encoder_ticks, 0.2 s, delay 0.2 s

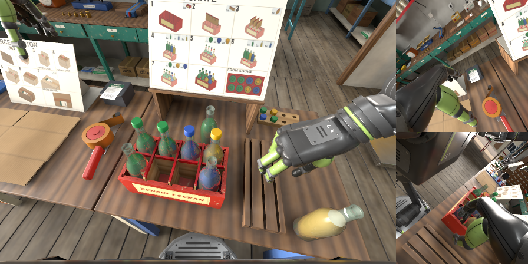R joints 116 80 -98 141 127 -65 -36, 246 -175 277, 1 2 -100, -7 100 2, 42, tips 14 18 124, 24 75 125, 6 75 125, -10 40 66, -21 39 60. L joints 106 63 -70 87 81 -91 23, 521 387 416, 0 0 -100, -100 -1 0, 96, tips 15 12 123, 21 -106 124, 4 -106 125, -13 -107 122, -28 -104 102. Torso joints 458. Base. Head 0 52. Camera 98 0 600, 62 0 -78, 0 -100 0
3368,2954,932,3649,3496,1307,1639,42,14,18,124,24,75,125,6,75,125,-10,40,66,-21,39,60,3249,2767,1254,3037,2964,1018,2304,96,15,12,123,21,-106,124,4,-106,125,-13,-107,122,-28,-104,102,458,0,0,2048,2049,2635

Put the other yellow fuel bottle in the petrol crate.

3420,3233,949,3636,3532,1094,1543,42,15,18,124,24,75,125,6,75,125,-10,40,66,-21,39,60,3250,2765,1253,3034,2963,1018,2303,96,15,12,123,21,-106,124,4,-106,125,-13,-107,122,-28,-104,102,457,0,0,2048,2048,2634
